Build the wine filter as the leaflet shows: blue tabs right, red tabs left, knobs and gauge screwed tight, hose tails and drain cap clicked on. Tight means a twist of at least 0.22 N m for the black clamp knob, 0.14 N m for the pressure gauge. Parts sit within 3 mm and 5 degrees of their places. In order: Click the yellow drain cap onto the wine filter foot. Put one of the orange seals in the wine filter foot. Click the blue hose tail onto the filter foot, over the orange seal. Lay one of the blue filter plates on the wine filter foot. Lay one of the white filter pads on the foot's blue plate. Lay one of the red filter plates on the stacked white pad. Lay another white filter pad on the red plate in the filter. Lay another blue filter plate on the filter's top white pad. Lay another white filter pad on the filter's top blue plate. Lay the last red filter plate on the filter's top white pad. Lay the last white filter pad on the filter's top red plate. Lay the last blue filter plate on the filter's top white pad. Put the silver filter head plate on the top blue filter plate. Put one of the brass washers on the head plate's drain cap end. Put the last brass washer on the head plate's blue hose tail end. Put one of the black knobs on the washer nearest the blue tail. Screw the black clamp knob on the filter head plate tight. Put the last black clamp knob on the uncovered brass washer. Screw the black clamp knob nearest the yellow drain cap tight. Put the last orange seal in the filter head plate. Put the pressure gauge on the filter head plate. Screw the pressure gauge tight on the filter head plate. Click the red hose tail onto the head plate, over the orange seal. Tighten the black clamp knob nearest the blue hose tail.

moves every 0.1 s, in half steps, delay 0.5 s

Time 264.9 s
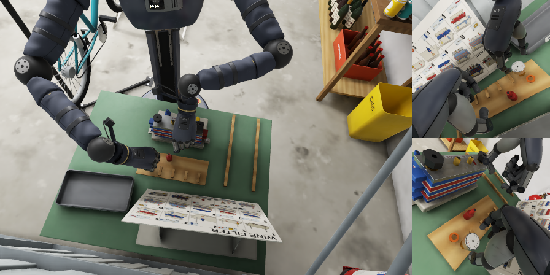C564 R464718329501600500597499523030t515515625i515578625m506544574r490540566l479539560e386654375 L492704344500600499513501599018t517476606i517430608m507456575r490460566l478461560e570649402

R500504500
R500512500
R500522500499498502500
R500526500
R500522500500500500500
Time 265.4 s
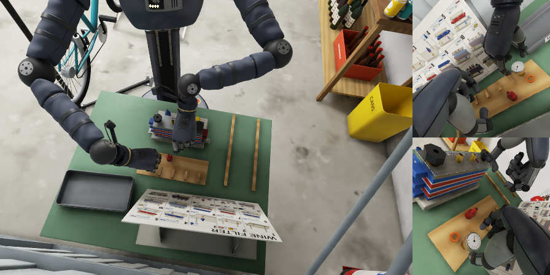C564 R464719329500600500597500523030t515515625i515578625m506544574r490540566l479539560e387655375 L492704344500600499513501599018t517476606i517430608m507456575r490460566l478461560e570649402

R500516500
hold
hold
Rt500505500i500496500
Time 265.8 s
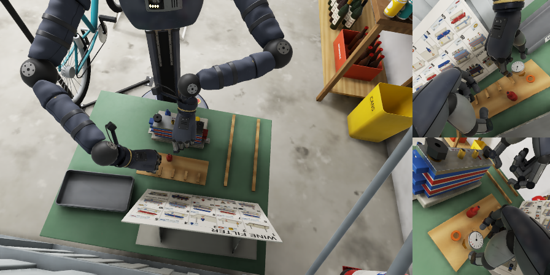C564 R464723329500600500597500524030t515515625i515578625m506544574r490540566l479539560e388656375 L492704344500600499513501599018t517476606i517430608m507456575r490460566l478461560e570649402

Rt500506500i500495500
Rt500506500i500495500
Rt500505500i500495500
Rt500505500i500495500
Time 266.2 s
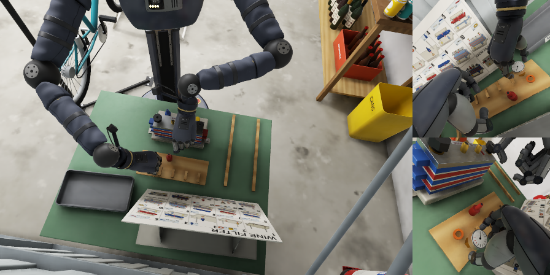C564 R464725329500600500597500524030t515515625i515578625m506544574r490540566l479539560e389657375 L492704344500600499513501599018t517476606i517430608m507456575r490460566l478461560e570649402

Rt500500499i500495500
Rt500503499i500496499
Rt501508498i501493498m500500498r500500498l500500498
Rt501514497i501490497m500500497r500500497l501500497
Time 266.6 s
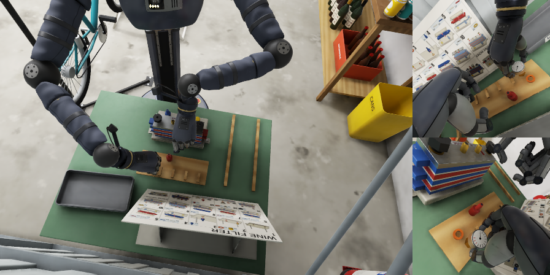C564 R464725329500600500597500524022t515522625i515573625m506544574r490540566l479539560e389657375 L492704344500600499513501599018t517476606i517430608m507456575r490460566l478461560e570649402

Rt501513498i501490498m500500497r500500497
Rm500500497r500500497l501501497
Rt500511498m500500497r500500497
Ri501489498m500500497r500500497l500500498
